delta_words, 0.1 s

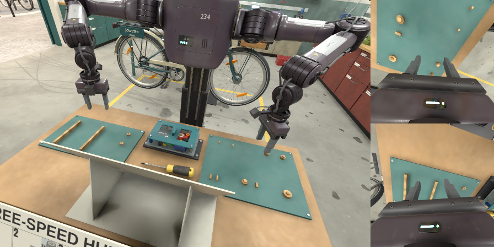R -345 450 663, 0 100 0, 100 0 9, 60. L 333 449 487, 0 100 0, -9 0 100, 60. Base. Camera 548, 5 61 79, 100 -8 0

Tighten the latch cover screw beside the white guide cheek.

R down 2 near 1 tipaway 0 L left 1 down 2 tipaway 0 B500500500
